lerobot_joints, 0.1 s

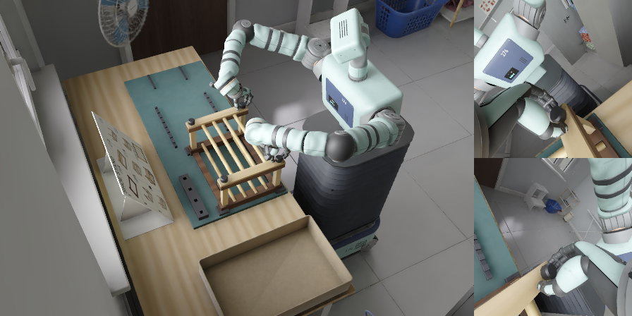R joints 105 62 -86 99 -110 144 -16, 430 -216 199, 0 2 -100, -94 -33 -1, 33, tips 13 16 105, 18 62 106, 4 62 105. L joints 121 47 -104 90 -67 109 24, 429 92 200, 0 1 -100, 100 8 1, 33, tips 12 -17 104, 17 -62 105, 4 -62 105. Torso joints 188. Base. Camera 1049 1003 1489, -28 -58 -76, -90 43 1
{"right_j1.pos": 105.2, "right_j2.pos": 62.2, "right_j3.pos": -85.6, "right_j4.pos": 98.8, "right_j5.pos": -110.2, "right_j6.pos": 144.0, "right_j7.pos": -16.5, "right_grip.pos": 41, "right_thumb_x.pos": 13.0, "right_thumb_y.pos": 16.2, "right_thumb_z.pos": 104.6, "right_index_x.pos": 17.9, "right_index_y.pos": 62.3, "right_index_z.pos": 105.5, "right_middle_x.pos": 3.5, "right_middle_y.pos": 61.9, "right_middle_z.pos": 105.3, "left_j1.pos": 121.1, "left_j2.pos": 46.8, "left_j3.pos": -104.4, "left_j4.pos": 90.2, "left_j5.pos": -66.7, "left_j6.pos": 109.0, "left_j7.pos": 23.6, "left_grip.pos": 41, "left_thumb_x.pos": 12.2, "left_thumb_y.pos": -16.7, "left_thumb_z.pos": 104.2, "left_index_x.pos": 17.4, "left_index_y.pos": -62.3, "left_index_z.pos": 105.3, "left_middle_x.pos": 3.6, "left_middle_y.pos": -62.1, "left_middle_z.pos": 105.0, "t1.pos": 188.2, "forward.pos": 0.0, "left.pos": 0.0, "turn_left.pos": 0.0}

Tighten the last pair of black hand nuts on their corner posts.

{"right_j1.pos": 114.9, "right_j2.pos": 59.7, "right_j3.pos": -96.4, "right_j4.pos": 105.4, "right_j5.pos": -117.3, "right_j6.pos": 142.6, "right_j7.pos": -38.7, "right_grip.pos": 41, "right_thumb_x.pos": 13.1, "right_thumb_y.pos": 15.9, "right_thumb_z.pos": 104.6, "right_index_x.pos": 17.9, "right_index_y.pos": 61.6, "right_index_z.pos": 105.5, "right_middle_x.pos": 3.6, "right_middle_y.pos": 61.8, "right_middle_z.pos": 105.2, "left_j1.pos": 117.6, "left_j2.pos": 56.0, "left_j3.pos": -101.4, "left_j4.pos": 97.1, "left_j5.pos": -56.8, "left_j6.pos": 89.8, "left_j7.pos": 54.5, "left_grip.pos": 41, "left_thumb_x.pos": 12.2, "left_thumb_y.pos": -16.8, "left_thumb_z.pos": 104.2, "left_index_x.pos": 17.4, "left_index_y.pos": -62.2, "left_index_z.pos": 105.4, "left_middle_x.pos": 3.8, "left_middle_y.pos": -62.3, "left_middle_z.pos": 104.9, "t1.pos": 188.8, "forward.pos": 0.0, "left.pos": 0.0, "turn_left.pos": 0.0}
